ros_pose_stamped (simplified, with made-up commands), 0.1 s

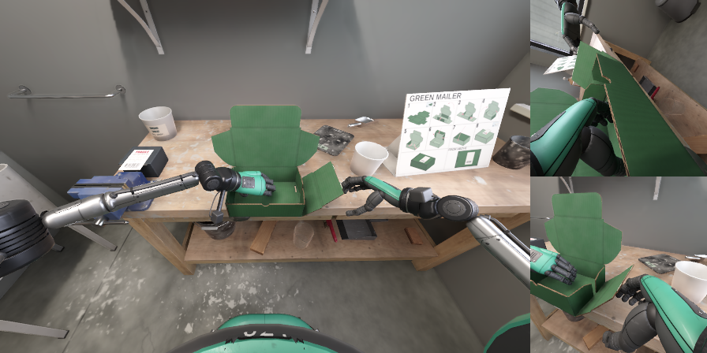R 411 -237 85, 7 61 -79, 98 11 17, 60, tips 15 9 124, 21 84 125, 4 85 125, -12 85 122, -28 87 109. L 492 29 16, 48 -3 -88, 0 100 -4, 70, tips 11 -5 124, 18 -90 125, 4 -92 125, -13 -92 122, -28 -94 107. Base. Head 0 43. Camera 100 0 503, 70 0 -71, 0 -100 0
right_pose: {position: {x: 0.4107, y: -0.2371, z: 0.0848}, orientation: {x: -0.611, y: -0.722, z: -0.271, w: 0.178}}
right_gripper: {position: 0.0602}
right_thumb: {thumb_x: 0.0152, thumb_y: 0.0094, thumb_z: 0.1244}
right_index: {index_x: 0.0212, index_y: 0.0844, index_z: 0.1250}
right_middle: {middle_x: 0.0044, middle_y: 0.0847, middle_z: 0.1251}
right_ring: {ring_x: -0.0123, ring_y: 0.0853, ring_z: 0.1220}
right_little: {little_x: -0.0276, little_y: 0.0868, little_z: 0.1092}
left_pose: {position: {x: 0.4921, y: 0.0285, z: 0.0164}, orientation: {x: -0.007, y: 0.969, z: -0.019, w: 0.248}}
left_gripper: {position: 0.0703}
left_thumb: {thumb_x: 0.0106, thumb_y: -0.0053, thumb_z: 0.1243}
left_index: {index_x: 0.0181, index_y: -0.0895, index_z: 0.1254}
left_middle: {middle_x: 0.0040, middle_y: -0.0915, middle_z: 0.1250}
left_ring: {ring_x: -0.0127, ring_y: -0.0924, ring_z: 0.1218}
left_little: {little_x: -0.0277, little_y: -0.0943, little_z: 0.1073}
base: {forward: 0.0000, left: 0.0000, turn_left: 0.000}
head: {pan: -0.005, tilt: 0.748}

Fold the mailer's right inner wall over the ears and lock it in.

right_pose: {position: {x: 0.4234, y: -0.2169, z: 0.1024}, orientation: {x: -0.567, y: -0.765, z: -0.254, w: 0.169}}
right_gripper: {position: 0.0597}
right_thumb: {thumb_x: 0.0148, thumb_y: 0.0096, thumb_z: 0.1244}
right_index: {index_x: 0.0212, index_y: 0.0846, index_z: 0.1249}
right_middle: {middle_x: 0.0044, middle_y: 0.0848, middle_z: 0.1251}
right_little: {little_x: -0.0276, little_y: 0.0866, little_z: 0.1093}
left_pose: {position: {x: 0.4943, y: 0.0323, z: -0.0006}, orientation: {x: -0.008, y: 0.971, z: -0.004, w: 0.240}}
left_gripper: {position: 0.0742}
left_thumb: {thumb_x: 0.0147, thumb_y: -0.0023, thumb_z: 0.1245}
left_index: {index_x: 0.0210, index_y: -0.0910, index_z: 0.1255}
left_middle: {middle_x: 0.0040, middle_y: -0.0918, middle_z: 0.1250}
left_ring: {ring_x: -0.0127, ring_y: -0.0926, ring_z: 0.1218}
left_little: {little_x: -0.0277, little_y: -0.0942, little_z: 0.1080}
